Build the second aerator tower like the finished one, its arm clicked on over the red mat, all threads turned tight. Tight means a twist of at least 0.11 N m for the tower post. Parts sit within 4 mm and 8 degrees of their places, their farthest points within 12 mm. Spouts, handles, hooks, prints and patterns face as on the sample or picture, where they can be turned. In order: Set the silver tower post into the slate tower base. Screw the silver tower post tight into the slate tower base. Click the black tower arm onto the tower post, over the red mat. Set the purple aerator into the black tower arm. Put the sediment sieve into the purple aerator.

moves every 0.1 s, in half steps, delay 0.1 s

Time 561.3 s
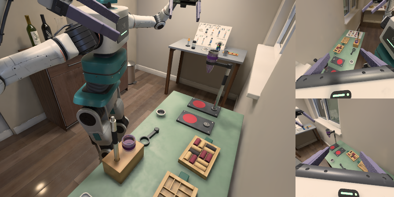C535 R486524371584550521517513402128e396556341 L551529473493555417400495505128e522548566

R493498501 L494498499 B513501509
hold
R493498498
hold
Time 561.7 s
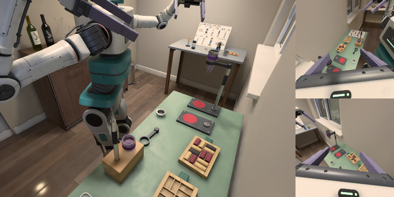C535 R490524372584550523518513403128e402556341 L553529475495555417400496504128e524548567

hold
hold
hold
hold
E510508
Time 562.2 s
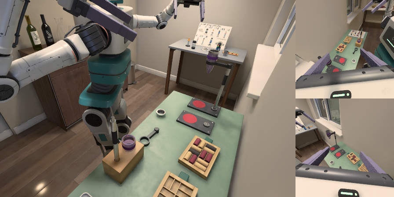C535 R490524371584550522518513403128e401556341 L553529475495555417400496504128e524548567

E529524
E546537
E546538
hold
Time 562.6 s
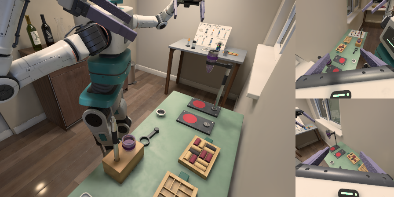C535 R490524371584550522518513403128e401556341 L553529475495555417400496504128e524548567

hold
hold
hold
hold
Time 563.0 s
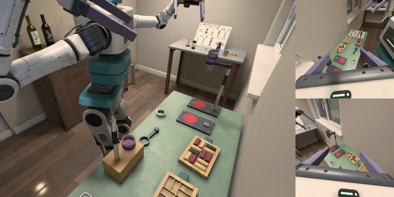C535 R490524371584550522518513403128e402556341 L553529475495555417400496504128e524548567

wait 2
R498506496
R498516492499500503500
R496534484495498507500
R492550475491496513460
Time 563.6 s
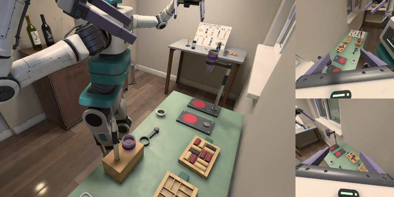C535 R490528370582552522519512403128e400558342 L553529475495555417400496504128e524548567

R488556472487496522460
R487558470484494530460
R487558470483492533500
R487558470481492534500
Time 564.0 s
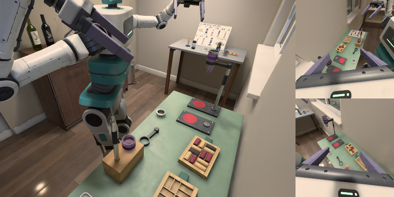C535 R487540363569570520522505403128e400556342 L553529475495555417400496504128e524548567

R487556469481492534500e497460495
R486554467483492533500e485450505
R484554468485492532460e479442513
R484554468483490533460e484440508
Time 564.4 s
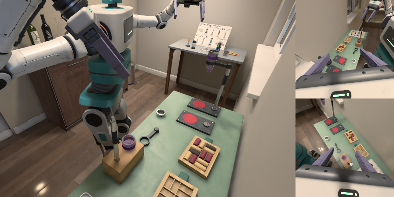C535 R484552356548587513528499404073e398546342 L553529475495555417400496504128e524548567

R485552465485488532475e491434509
R484550463486490534500e498432505
R484548463486490534500e508428503
R487548464488488533500e517432498
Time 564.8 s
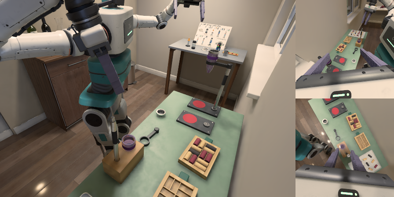C535 R480564348522597506537498407048e397531343 L553529475495555417400496504128e524548567

R486548462489488532500e524450490
R487550464489490528500e530460489
R490548471494494519500e515466499
R495542480496498511500e504478503
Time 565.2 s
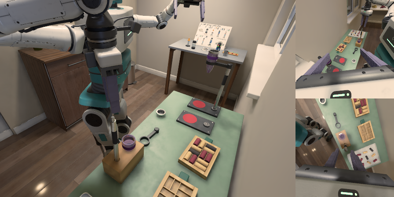C535 R478575341502600501544500410048e403521342 L553529475495555417400496503128e524548567

R497524490
R498510496
R500504500
hold
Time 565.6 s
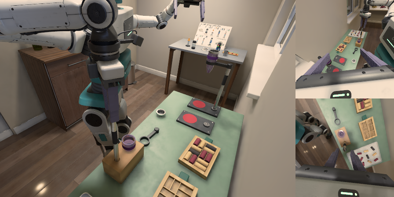C535 R477578340500600500544500410048e403520342 L553529475495555417400496504128e524548567

hold
hold
R500508500
R500520500
R500540500
